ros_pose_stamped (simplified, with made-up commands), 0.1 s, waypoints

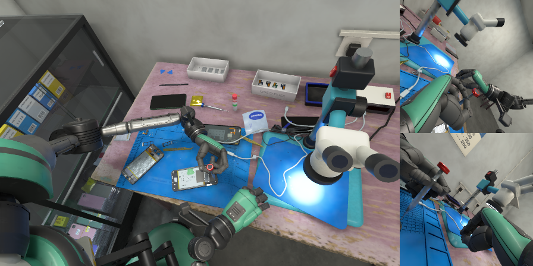R 495 46 50, 61 10 -79, 76 24 61, 0, tips 13 40 123, 21 48 125, 4 50 125, -12 51 122, -28 53 109. L 412 146 94, -58 -80 -13, -81 58 2, 0, tips 18 -38 105, 20 -54 107, 7 -45 63, -10 -43 56, -22 -41 51. Camera 362 -77 694, 13 52 -84, 88 -45 -15
right_pose: {position: {x: 0.4946, y: 0.0464, z: 0.0496}, orientation: {x: 0.570, y: 0.755, z: 0.234, w: 0.224}}
right_gripper: {position: 0.0000}
right_thumb: {thumb_x: 0.0131, thumb_y: 0.0396, thumb_z: 0.1231}
right_index: {index_x: 0.0211, index_y: 0.0482, index_z: 0.1249}
right_middle: {middle_x: 0.0042, middle_y: 0.0496, middle_z: 0.1250}
right_ring: {ring_x: -0.0123, ring_y: 0.0510, ring_z: 0.1218}
right_little: {little_x: -0.0278, little_y: 0.0528, little_z: 0.1092}
left_pose: {position: {x: 0.4123, y: 0.1456, z: 0.0936}, orientation: {x: 0.349, y: -0.664, z: 0.294, w: 0.592}}
left_gripper: {position: 0.0000}
left_thumb: {thumb_x: 0.0181, thumb_y: -0.0377, thumb_z: 0.1054}
left_index: {index_x: 0.0197, index_y: -0.0542, index_z: 0.1069}
left_middle: {middle_x: 0.0068, middle_y: -0.0453, middle_z: 0.0628}
left_ring: {ring_x: -0.0104, ring_y: -0.0429, ring_z: 0.0563}
left_little: {little_x: -0.0218, little_y: -0.0413, little_z: 0.0511}

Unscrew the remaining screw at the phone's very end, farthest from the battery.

right_pose: {position: {x: 0.4944, y: 0.0466, z: 0.0496}, orientation: {x: 0.570, y: 0.755, z: 0.235, w: 0.224}}
right_gripper: {position: 0.0002}
right_thumb: {thumb_x: 0.0148, thumb_y: 0.0433, thumb_z: 0.1226}
right_index: {index_x: 0.0213, index_y: 0.0505, index_z: 0.1250}
right_middle: {middle_x: 0.0043, middle_y: 0.0496, middle_z: 0.1246}
right_ring: {ring_x: -0.0123, ring_y: 0.0509, ring_z: 0.1218}
right_little: {little_x: -0.0277, little_y: 0.0534, little_z: 0.1092}
left_pose: {position: {x: 0.4099, y: 0.1471, z: 0.0939}, orientation: {x: 0.298, y: -0.691, z: 0.245, w: 0.612}}
left_thumb: {thumb_x: 0.0205, thumb_y: -0.0530, thumb_z: 0.0965}
left_index: {index_x: 0.0218, index_y: -0.0393, index_z: 0.0963}
left_middle: {middle_x: 0.0069, middle_y: -0.0439, middle_z: 0.0641}
left_ring: {ring_x: -0.0106, ring_y: -0.0426, ring_z: 0.0563}
left_little: {little_x: -0.0212, little_y: -0.0410, little_z: 0.0517}
